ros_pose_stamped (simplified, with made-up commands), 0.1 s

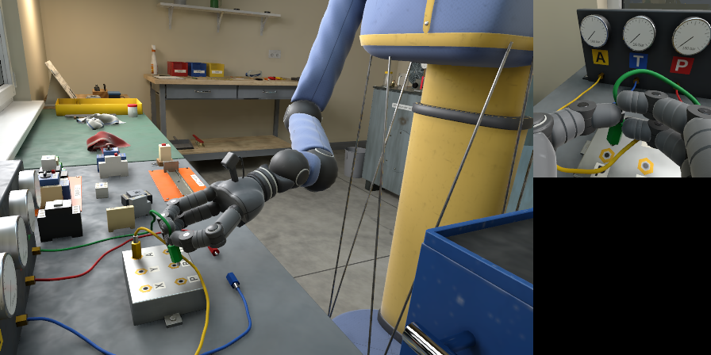R 787 125 110, 95 17 -28, 16 -99 -6, 0, tips 0 -13 158, 15 4 160, -15 11 161. Camera 933 647 391, -49 -81 -31, -86 51 5
pose: {position: {x: 0.7869, y: 0.1248, z: 0.1097}, orientation: {x: -0.798, y: -0.045, z: -0.597, w: 0.072}}
gripper: {position: 0.0000}
thumb: {thumb_x: 0.0000, thumb_y: -0.0126, thumb_z: 0.1584}
index: {index_x: 0.0152, index_y: 0.0040, index_z: 0.1603}
middle: {middle_x: -0.0152, middle_y: 0.0108, middle_z: 0.1605}

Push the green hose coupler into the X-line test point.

pose: {position: {x: 0.8071, y: 0.1301, z: 0.1065}, orientation: {x: -0.764, y: -0.093, z: -0.636, w: 0.053}}
thumb: {thumb_x: 0.0000, thumb_y: 0.0034, thumb_z: 0.1484}
index: {index_x: 0.0152, index_y: -0.0090, index_z: 0.1523}
middle: {middle_x: -0.0152, middle_y: -0.0042, middle_z: 0.1525}
